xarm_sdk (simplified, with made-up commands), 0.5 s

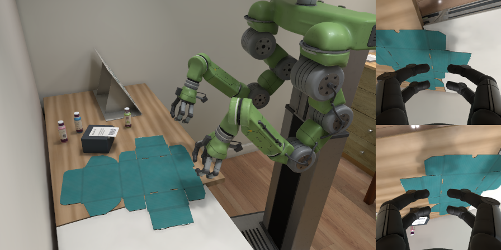R 420 -166 141, 40 19 -90, -8 98 17, 30, tips 18 -23 131, 18 23 130, -18 23 130, -18 -23 130. L 419 165 141, 40 -19 -90, 8 98 -17, 30, tips 18 23 131, 18 -23 131, -18 -23 131, -18 23 131. Base. Camera 671 935 773, -23 -84 -50, -97 25 2
right.set_servo_cartesian([420.2, -165.5, 141.2, 169.3, 24.0, -179.6])
right.set_gripper_position(201)
right.move_thumb(18.4, -22.7, 130.6)
right.move_index(18.4, 23.1, 130.4)
right.move_middle(-18.4, 23.1, 130.4)
right.move_ring(-18.4, -22.6, 130.2)
left.set_servo_cartesian([419.5, 164.9, 141.0, -169.1, 23.8, 180.0])
left.set_gripper_position(205)
left.move_thumb(18.4, 23.1, 130.6)
left.move_index(18.4, -23.3, 130.6)
left.move_middle(-18.4, -23.3, 130.6)
left.move_ring(-18.4, 23.3, 130.6)
base.move(0.0, 0.0, 0.0)

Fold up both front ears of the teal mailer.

right.set_servo_cartesian([419.8, -165.1, 119.2, 169.3, 24.0, -179.6])
right.move_thumb(18.4, -22.6, 130.6)
right.move_index(18.4, 23.3, 130.5)
right.move_middle(-18.4, 23.3, 130.5)
right.move_ring(-18.4, -23.2, 130.1)
left.set_servo_cartesian([420.3, 165.2, 119.5, -169.1, 23.8, 180.0])
left.move_thumb(18.4, 23.0, 130.6)
left.move_index(18.4, -23.6, 130.7)
left.move_middle(-18.4, -23.6, 130.7)
left.move_ring(-18.4, 23.6, 130.7)
